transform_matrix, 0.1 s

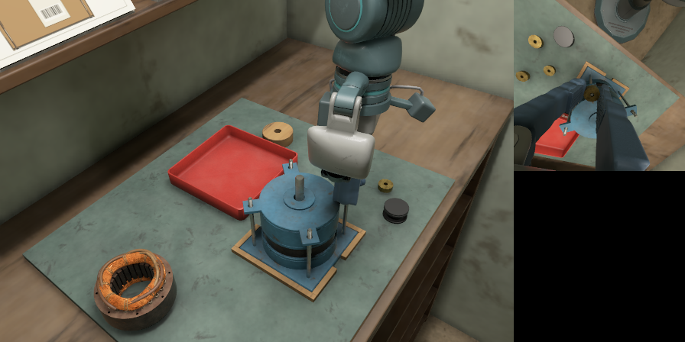R 438 -253 121, 2 13 -99, 10 99 13, 23. Camera 412 180 545, 25 -71 -66, -96 -28 -6
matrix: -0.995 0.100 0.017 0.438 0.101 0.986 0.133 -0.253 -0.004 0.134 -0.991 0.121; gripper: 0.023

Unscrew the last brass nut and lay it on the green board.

matrix: -0.912 -0.406 -0.056 0.431 -0.410 0.904 0.125 -0.253 0.000 0.136 -0.991 0.121; gripper: 0.000
